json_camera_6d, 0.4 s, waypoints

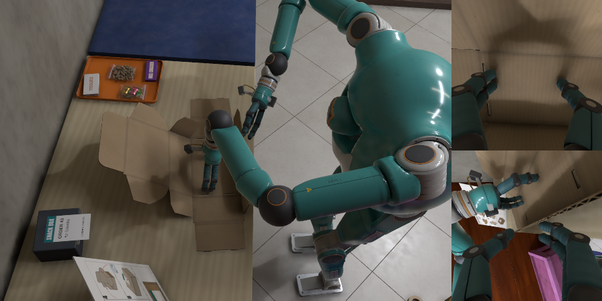R 65 -60 1378, -41 91 -10, 17 19 97, 39, tips 0 -29 145, 12 27 147, -12 28 147. L -59 65 1371, -18 59 78, -7 -80 59, 100, tips 0 60 146, 12 -57 147, -12 -58 146. Base. Camera 1171, 4 -58 -81
{"right": {"position": [0.065, -0.060, 1.378], "rotation": [-0.897, -0.375, 0.233, 0.173, 0.188, 0.967], "gripper": 0.039, "thumb": [0.000, -0.029, 0.145], "index": [0.012, 0.027, 0.147], "middle": [-0.012, 0.028, 0.147]}, "left": {"position": [-0.059, 0.065, 1.371], "rotation": [-0.981, -0.049, -0.188, -0.073, -0.803, 0.591], "gripper": 0.100, "thumb": [0.000, 0.060, 0.146], "index": [0.012, -0.057, 0.147], "middle": [-0.012, -0.058, 0.146]}, "base": [0.000, 0.000, 0.000]}

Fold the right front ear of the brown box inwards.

{"right": {"position": [0.086, -0.072, 1.406], "rotation": [-0.943, -0.288, 0.168, 0.104, 0.224, 0.969], "gripper": 0.040, "thumb": [0.000, -0.029, 0.145], "index": [0.012, 0.029, 0.147], "middle": [-0.012, 0.027, 0.146]}, "left": {"position": [-0.058, 0.072, 1.378], "rotation": [-0.982, -0.054, -0.182, -0.067, -0.799, 0.597], "gripper": 0.099, "thumb": [0.000, 0.059, 0.146], "index": [0.012, -0.058, 0.147], "middle": [-0.012, -0.057, 0.148]}, "base": [0.000, 0.000, 0.000]}
